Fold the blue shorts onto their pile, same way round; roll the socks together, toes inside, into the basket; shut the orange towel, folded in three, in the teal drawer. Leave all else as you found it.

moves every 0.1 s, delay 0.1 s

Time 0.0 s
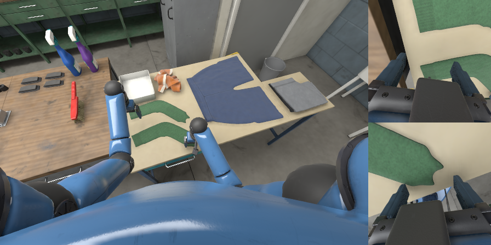C561 R517698324500600500600500506094e553652253 L426678358500600500600500506094e440643283

hold
R502497502
R505494506501500500497 L500499501501500500497
R510491511503500500500 L499498502
R515489515504500500495 L499498503501500500495
R518490519504500500500 L499498504501500500500
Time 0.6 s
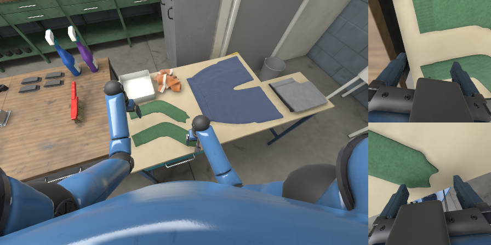C561 R520695327500600503600500506090e552652254 L426678359500600501600500506094e440643283

R521492523505500500497 L499498505502500500500
R522491525506500500500 L498498505502500500497
R522489525506500500497 L498498505502500500494
R522487524505500500500 L499497505502500500500
R523487524505500500500 L499497505502500500500
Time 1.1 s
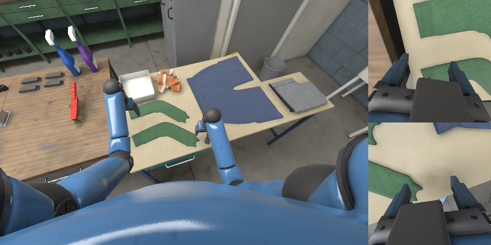C561 R532689340499599512600500506083e552652257 L425677362500600504600500506083e439642284

R523487524506500500500 L498498506502500501500
R522487524506500500495 L498498506502500501495
R522487525505500500500 L499497505502500500500
R522487524505501500500 L499497505502500500500
R522487524506501500500 L498498505502500500500
